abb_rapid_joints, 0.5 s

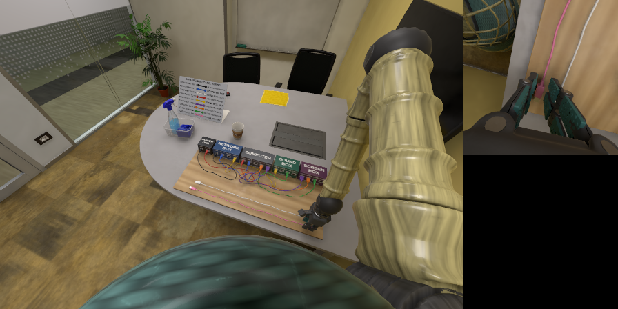R joints 113 26 -16 133 -12 23 99, 362 -423 50, 0 0 -100, 88 -47 0, 23. Torso joints 794. Camera 128 -12 890, 65 -10 -75, -15 -99 0
MoveAbsJ [112.7,26.5,-15.8,132.6,-12.2,22.9,99.1], vmax, fine, tool0;
g_MoveTo 23.3;
Set_torso [794.5];

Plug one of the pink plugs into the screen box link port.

MoveAbsJ [111.3,26.8,-15.2,131.7,-12.0,23.5,98.9], vmax, fine, tool0;
